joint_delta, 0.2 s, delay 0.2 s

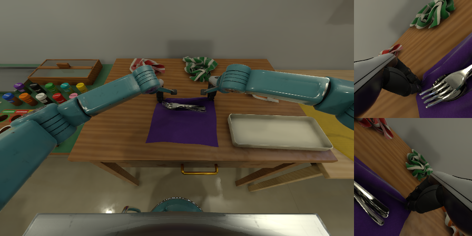R joints 88 39 -92 103 -142 68 -105, 588 -153 860, 7 0 -100, 100 1 7, 0, tips 15 37 126, 21 48 125, 4 47 125. L joints 70 22 -70 91 29 -79 64, 597 79 836, 1 -1 -100, -100 -1 -1, 0, tips 14 -36 125, 21 -48 125, 4 -45 124. Torso joints 248. Base. Head 0 55. Camera 164 0 1292, 57 0 -82, 0 -100 0

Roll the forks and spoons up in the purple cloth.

Rt503531487i498483492m501492495 L505506505523502481503500t504468486i498518491m501505497
